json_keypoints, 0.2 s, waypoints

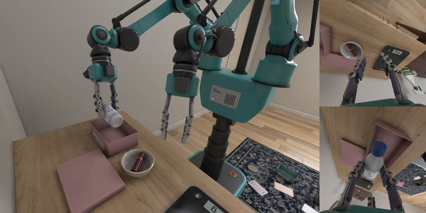R 767 -119 1010, 12 40 -91, -97 -13 -18, 43. L 683 127 1022, 28 20 -94, -59 81 0, 44. Camera 959 349 1269, -62 -66 -43, -75 66 7
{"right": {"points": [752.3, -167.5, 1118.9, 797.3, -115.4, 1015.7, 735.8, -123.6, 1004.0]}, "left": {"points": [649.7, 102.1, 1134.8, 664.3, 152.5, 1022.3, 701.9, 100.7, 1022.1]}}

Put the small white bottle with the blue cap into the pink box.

{"right": {"points": [744.9, -176.7, 1099.3, 783.3, -115.6, 999.1, 725.4, -117.1, 992.9]}, "left": {"points": [649.7, 102.2, 1134.8, 664.3, 152.7, 1022.2, 701.8, 100.8, 1022.1]}}
